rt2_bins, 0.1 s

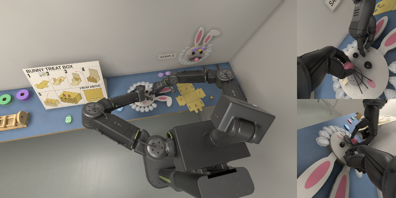R 480 80 25, 0 5 -100, 6 100 5, 0, tips 28 66 79, 24 87 103, 5 34 54, -9 31 49, -19 31 46. L 473 185 56, 0 0 -100, -95 30 0, 19, tips 14 -23 104, 20 -54 105, 5 -55 105, -9 -36 47, -18 -35 43. Base. Camera 20 296 1019, 39 -14 -91, -20 -98 7

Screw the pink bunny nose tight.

0 128 128 128 128 128 128 255 128 128 128 128 128 128 128 128 128 128 128 128 128 128 128 128 128 128 128 128 128 194 128 131 129 128 126 128 128 126 128 128 128 128 128 128 128 128 128 128
